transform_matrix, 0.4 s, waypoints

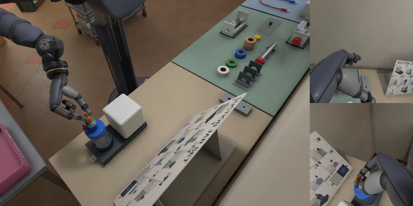R 410 -533 216, 70 18 -69, 17 -98 -9, 0, tips 17 34 125, 17 53 125, 6 45 63, -10 43 56, -22 41 51. L 604 98 376, 4 -81 -59, -100 -8 4, 96, tips 15 12 123, 21 -106 124, 4 -106 125, -13 -107 122, -28 -104 102. Camera 808 -628 683, -44 43 -79, 78 63 -9
right matrix: 0.690 0.170 0.703 0.410 0.057 -0.982 0.182 -0.533 0.721 -0.086 -0.687 0.216; gripper: 0.000; thumb: 0.017 0.034 0.125; index: 0.017 0.053 0.125; middle: 0.006 0.045 0.063; ring: -0.010 0.043 0.056; little: -0.022 0.041 0.051
left matrix: 0.077 -0.996 0.041 0.604 -0.586 -0.079 -0.807 0.098 0.807 0.038 -0.589 0.376; gripper: 0.096; thumb: 0.015 0.012 0.123; index: 0.021 -0.106 0.124; middle: 0.004 -0.106 0.125; ring: -0.013 -0.107 0.122; little: -0.028 -0.104 0.102

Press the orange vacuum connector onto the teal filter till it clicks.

right matrix: 0.699 0.171 0.694 0.410 0.053 -0.981 0.188 -0.531 0.713 -0.094 -0.695 0.222; thumb: 0.016 0.045 0.122; index: 0.018 0.045 0.122; little: -0.021 0.041 0.051
left matrix: 0.078 -0.996 0.040 0.606 -0.586 -0.078 -0.807 0.097 0.807 0.039 -0.590 0.376
